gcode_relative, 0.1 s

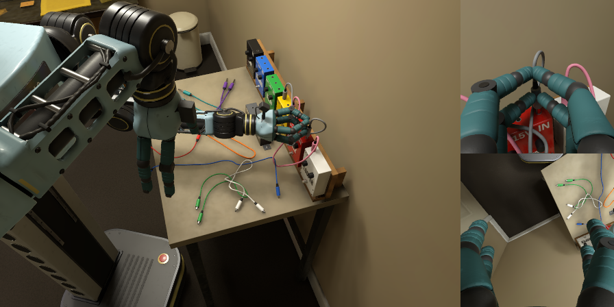R 411 -30 446, 0 0 -100, 0 100 0, 112, tips 19 -66 131, 19 66 131, -19 66 131, -19 -66 131. L 627 323 189, 99 15 1, 15 -98 -12, 0, tips 19 0 130, 19 -10 129, -19 -9 129, -19 8 129. Base. Camera 604 -349 888, -17 60 -78, 97 23 -4

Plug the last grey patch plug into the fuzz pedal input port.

T2 G91 G1 X-0.2 Y-0.2 Z0.6
